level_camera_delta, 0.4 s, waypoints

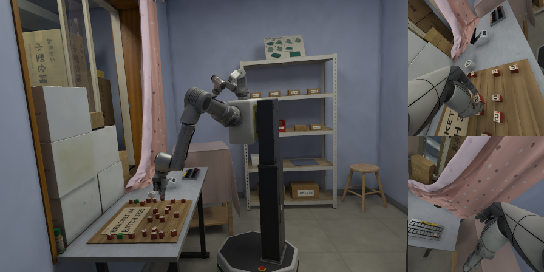R 33 114 2153, 0 100 0, -91 0 42, 104, tips 9 -10 133, 25 112 135, 7 113 135, -11 113 131. L -258 503 1368, -4 100 -9, 43 -6 -90, 7, tips 16 -35 134, 17 -68 135, 7 -48 68, -11 -47 60. Base. Camera 598, -1 14 99, 100 7 0

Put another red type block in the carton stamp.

R500500500500500500500t500500500 L525500659496552503493t501481493i503520493m500500500r500500500 B500500500
